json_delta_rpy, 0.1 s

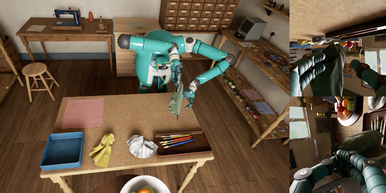R 519 4 381, 88 0 -47, -47 0 -88, 0, tips 0 -3 143, 12 6 145, -12 7 146. L 470 103 121, 74 -60 -30, 65 75 9, 46, tips 0 32 146, 12 -31 147, -12 -31 147. Base. Camera 1262 -337 1000, -71 14 -69, 13 99 7

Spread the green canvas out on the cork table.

{"left": {"position": {"x": -1.4, "y": -4.6, "z": -2.0}, "rotation": {"roll": -2.2, "pitch": -0.8, "yaw": 1.1}, "grip": 0.36}}
